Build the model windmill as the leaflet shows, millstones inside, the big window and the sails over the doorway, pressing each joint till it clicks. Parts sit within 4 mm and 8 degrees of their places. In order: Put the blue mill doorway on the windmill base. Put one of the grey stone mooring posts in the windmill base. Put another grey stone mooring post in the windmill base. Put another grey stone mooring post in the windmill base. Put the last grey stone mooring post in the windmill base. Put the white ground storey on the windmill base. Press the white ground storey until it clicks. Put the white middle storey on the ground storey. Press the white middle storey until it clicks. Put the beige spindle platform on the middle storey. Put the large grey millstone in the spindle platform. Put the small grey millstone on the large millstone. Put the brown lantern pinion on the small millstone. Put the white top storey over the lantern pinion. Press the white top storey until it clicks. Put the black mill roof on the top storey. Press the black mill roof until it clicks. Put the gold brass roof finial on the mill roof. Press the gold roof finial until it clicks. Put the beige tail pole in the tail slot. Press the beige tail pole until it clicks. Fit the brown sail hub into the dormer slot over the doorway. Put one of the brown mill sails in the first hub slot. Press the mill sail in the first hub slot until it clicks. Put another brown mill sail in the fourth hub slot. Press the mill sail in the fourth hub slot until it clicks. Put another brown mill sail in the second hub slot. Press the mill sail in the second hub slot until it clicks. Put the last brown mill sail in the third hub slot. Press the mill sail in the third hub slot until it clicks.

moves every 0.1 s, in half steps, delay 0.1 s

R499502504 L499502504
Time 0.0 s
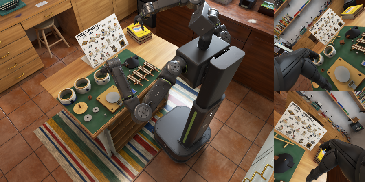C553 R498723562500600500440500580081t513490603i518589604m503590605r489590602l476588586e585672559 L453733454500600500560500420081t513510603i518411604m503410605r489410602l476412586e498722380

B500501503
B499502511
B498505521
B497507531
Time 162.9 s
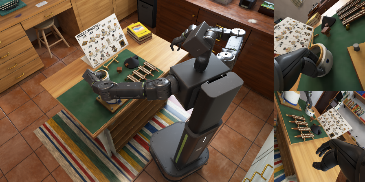C553 R569769550500600500403500524023t512521605i520557606m505558606r492534555l482533549e659720521 L420796496500600500477500403006t512473605i518453606m503456606r489455603l477440592e450727419

L494506501t502483494i500504497m500501498r500502499
Lt502484495r501503499
Lt501486496i500505498m500503499r501503499
L495492503i499506498
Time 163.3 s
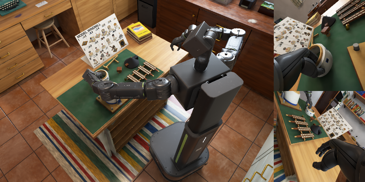C553 R569768550500600500403500524023t512521605i520557606m505558606r492534555l482533549e659720521 L420797496500600500477500403003t513470604i518453605m503456605r489455603l477439592e450727419

L495468503e492468484
L497436498500498497500m501503498
L503408490497498498500
L510392477495498496500
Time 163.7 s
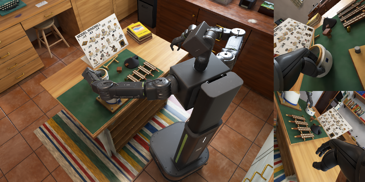C553 R569769551500600500403500524023t512521605i520557606m505558606r492534555l482533549e659719521 L420791496500600500477500403003t514470605i517453605m503456605r489455603l477439592e449724417

L517388465494498495500
L524390450
L532394441495500496500
L538400430
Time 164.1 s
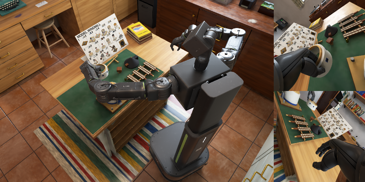C553 R569769550500600500403500524023t512521605i520557606m505558606r492534555l482533549e659719521 L423772490501600497478497402003t514470605i517453605m504456605r489455603l477439592e448715407

L541408423497500498500
L544420412t499488496
L548434405
L552454396
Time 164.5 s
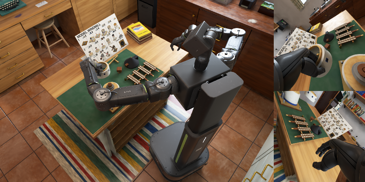C553 R569769550500600500403500524023t512521605i520557606m505558606r492534555l482533549e659719521 L431756477502600496479496402003t514470605i517453605m504456605r490456603l477439592e450711390

Re512500492 L555476390e552514383
L552504390503502500500
L547536399506502499500
L538556420506502499500
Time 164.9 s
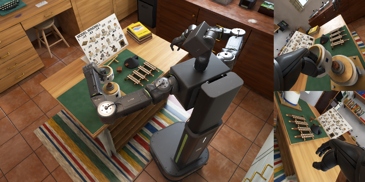C553 R569768550500600500403500524023t512521605i520557606m505558606r492534555l482533549e659720521 L440750459501600496479496402003t514470605i517453605m504456605r490456603l477439592e458712371

L524560447506502499500
L512548472504502501500
L502530488
Lt498488495r500504498
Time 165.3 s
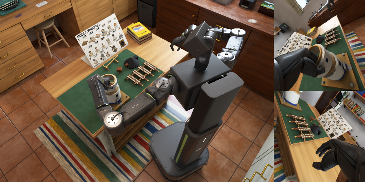C553 R569768550500600500403500524023t512521605i520557606m505558606r492534555l482533549e659720521 L445758448500600500478500403003t514470605i517453605m504456605r490456603l477439592e466715360

hold
L497504500
hold
hold
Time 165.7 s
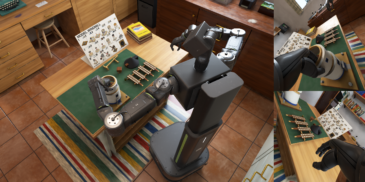C553 R569769550500600500403500524023t512521605i520557606m505558606r492534555l482533549e659720521 L446760447500600500477500403003t513470604i517453605m504456605r489456602l477439592e466715359

Lt499487496i501506498m500502499r501503499
hold
hold
L497504500501504498500
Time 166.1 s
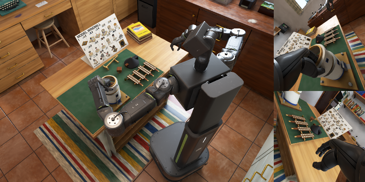C553 R569769550500600500403500524023t512521605i520557606m505558606r492534555l482533549e659720521 L446760447500600500477500403003t513471605i518453605m504456605r489456603l477439592e466715359

L497504500501508498500
L498506499504510498500
L498506499504512498500
L498506499504512498500
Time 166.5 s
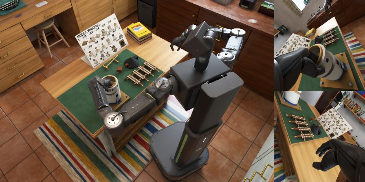C553 R569769550500600500403500524023t512521605i520557606m505558606r492534555l482533549e659720521 L446760447501600501473501404003t513471605i518453605m504456605r489456603l477439592e466715359

L497506500501512498500
L497508500501508498500
L497514500
L497520500
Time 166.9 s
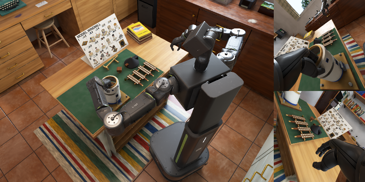C553 R569769550500600500403500524023t512521605i520557606m505558606r492534555l482533549e659720521 L446761447502600502467503406003t513471605i518453605m504456605r489456603l477439592e466715360

L497524500500502500500
hold
hold
L497506500
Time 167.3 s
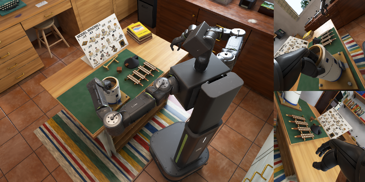C553 R569769550500600500403500524023t512521605i520557606m505558606r492534555l482533549e659720521 L446764447502600502466502406003t513471605i518453605m504456605r489456603l477439592e465715360

hold
Li499505499m500501500r501504498
hold
hold
hold
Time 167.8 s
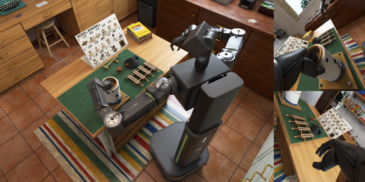C553 R569769550500600500403500524023t512521605i520557606m505558606r492534555l482533549e659720521 L446764447502600502466502406004t513471605i517453606m504456605r490456602l477439592e465715360

Lt499493498i500503499r500502499
L496502502t500499500i501500500m500500499r499500500
Lt500501500i500499500m500499500r500499500l500499500
L496500502t500501500i500498500m500498500r500498500l500498500
L497494500t500502500i500498500m500497501r500498500l500497500
L497488500t500503499i500497499m500496500r500497500l500496500
L497484500t499508499i500491499m500489500r501492499l500493500
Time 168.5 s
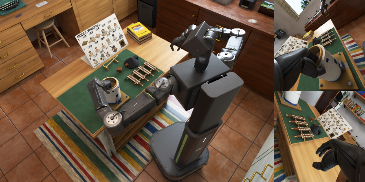C553 R569769550500600500403500524023t512521605i520557606m505558606r492534555l482533549e659720521 L446763447502600502466503406008t513473605i518450606m504454605r490454602l477438592e465715360

L496480502t499512500i500485499m500485500r499483499l501490500
L496480502t499516500i499479498m500482500r499477499l501487498
L497480500t500517500i500483500m500482500r500482500l500487496
L497480500t500518500i500485500m500482500r501483500l499485493
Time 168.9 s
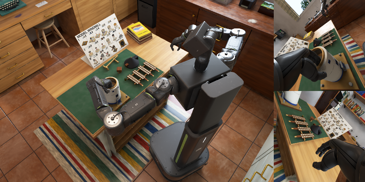C553 R569768550500600500403500524023t512521605i520557606m505558606r492534555l482533549e659720521 L446760447501600502466503406035t512485605i518435605m504439605r489438602l477426592e466715360

L496480502t500518500i500487501m500482500r501484500l500487493
L496482505t500517497i500486499m500482499r500485500l500487491e504504495
L497486510t500517494i500485495m500483496r500484497l498484487e501504498
L498490516t500511495i500489495m500487496r500486496l498488489e498502503
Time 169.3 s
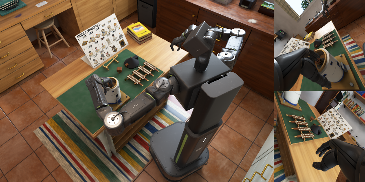C553 R569769550500600500403500524023t512521605i520557606m505558606r492534555l482533549e659720521 L446756447501600502466503406075t512505605i517417605m504418606r490418602l477411585e466715360

L498496522m500493497l499494494e495500506
L498500524t500502499l501500500
L498502524497500500500l501502502
L498504524l501503503
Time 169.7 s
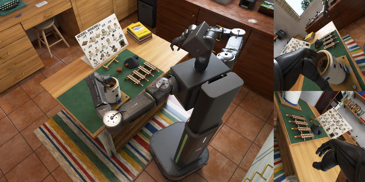C553 R569768550500600500403500524023t512521605i520557606m505558606r492534555l482533549e659720521 L447754450502600502466503406081t512518600i518404600m503403601r490403598l475398574e464715362

L500504523l501503504
L500504523l501504504
L498502524l500504504
L498502524
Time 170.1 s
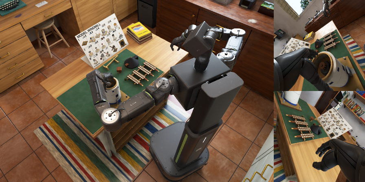C553 R569769550500600500403500524023t512521605i520557606m505558606r492534555l482533549e659720521 L447754454501600501466501406081t513518599i518404600m503403601r490402598l476402578e462714365

L500504526499500502500l500501501
L500508523
L499510520
L498514516
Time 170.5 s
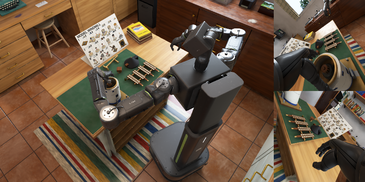C553 R569769550500600500403500524023t512521605i520557606m505558606r492534555l482533549e659720521 L448754458501600500466500406081t512518599i518404600m503403601r490402598l476405580e459713368

L497520510
L496524505
L496526502
L496526502
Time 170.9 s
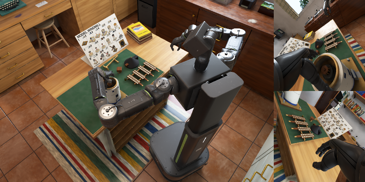C553 R569769550500600500403500524023t512521605i520557606m505558606r492534555l482533549e659720521 L448756460500600500466500406081t512518599i518404600m503403601r490402598l476405581e459713370

L497524500
L497524500
L497524500
L497528500
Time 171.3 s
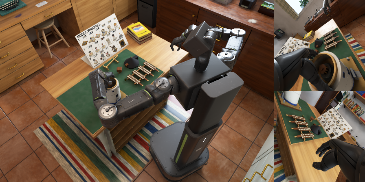C553 R569768550500600500403500524023t512521605i520557606m505558606r492534555l482533549e659720521 L448759460500600501466501406081t512519599i517403600m503403601r490402598l476405581e459713370

L496532502
L494532501t501498501
Lt502497501i501500500
Lm501500502
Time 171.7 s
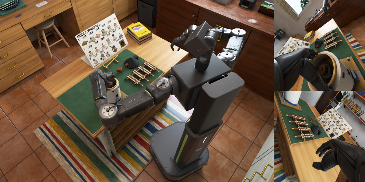C553 R569768550500600500403499524023t512521605i520557606m505558606r492534555l482533549e658720521 L448760460500600502467501406081t511520598i517403600m503403600r490402598l476405581e458713370

Lt502496501
Li501501501m501499501
Lt501492503i500504502m500501501
Lt501487505i500508503m500503501
Lt501483505i500510503m500504501
hold
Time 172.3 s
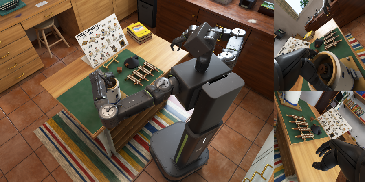C553 R569768550500600500403500524023t512521605i520557606m505558606r492534555l482533549e658720522 L448760460500600501466501406081t512519598i517403600m503402599r490402598l476405581e458713370

Lt501479506i500510503m500504502
Lt502474506i500513504m500505502
L494530501498500499500t502471507i500514505m500506503
Lr500505502l500505503
L494530501t502473506i500513504
L494520501t502476506i500511504m501505502r500503502l500502502
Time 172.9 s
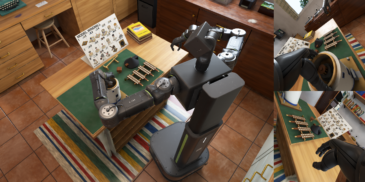C553 R569768550500600500403499524023t512521605i520557606m505558606r492534555l482533549e658720522 L448760460499600501467501406081t511517599i517406601m503403600r490403599l477406582e458713370

L494502501t501488504i500504501m501501501r500498499l500497498
L494478501t501501500i500497498m500497499r500495497l500494495
L497452500t501506498i500494497m500496499r500494496l500494495
L499434502t501507496i500494496
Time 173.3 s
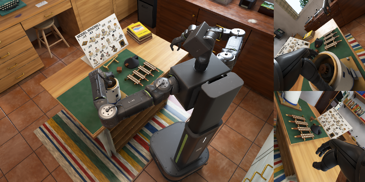C553 R568769551500600500403500524023t512521605i520557606m505558606r492534555l482533549e658720522 L447758460500600500467500406081t513516600i517405600m503402600r490402598l477405580e459713370

L501440498t499505497i500496498
L498458499i500499499
Lt500500499
Lt501500500
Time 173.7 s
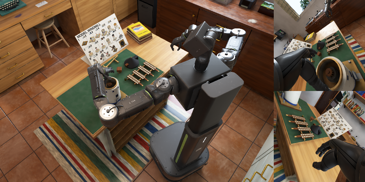C553 R569768550500600500403500524023t512521605i520557606m505558606r492534555l482533549e659720521 L448748460500600501467501406081t512522597i517400597m503399599r490399596l476402578e459713370

hold
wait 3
L496504502
Lt500499501i501502502m500501500r500501500
Lt500496503i501505504m501503502r499519504l500507505
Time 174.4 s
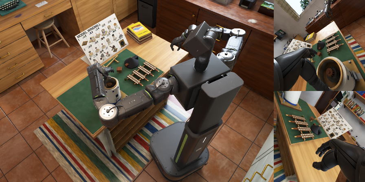C553 R569768550500600500403500524023t512521605i520557606m505558606r492534555l482533549e659720521 L448747460500600501467501406081t513522597i518400597m503399599r490399596l476402578e459712370

Lt502492505i502509506m501507504r500552494l502534512
Lt502491505i502509505m502509505r502562471l505559496
Lt499492503m501508504r503543458l505555470
Lr502516467l505529462
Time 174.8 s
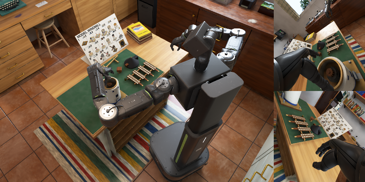C553 R569768550500600500403500524023t512521605i520557606m505558606r492534555l482533549e659720521 L448747460500600501467501406081t514515602i520407603m504406603r490450589l477438589e459712370

Ll501506475
hold
Lt500499501i500502501m500501500r500500498
L502508514500494500500t500489501i500511501m500507500
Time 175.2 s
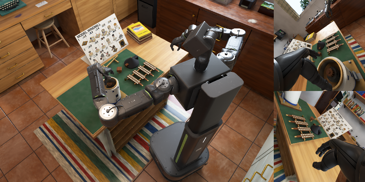C553 R569768550500600500403500524023t512521605i520557606m505558606r492534555l482533549e659720521 L448747460500600501467501406081t512510603i520410604m505410605r492466557l482467551e459712370

L511514537500486503500t500483501i500516501m500512500
L520520567500478503500m500513500
L529522595503470502500t500490500i500510500m500512500
L535522613504466501500m500507500
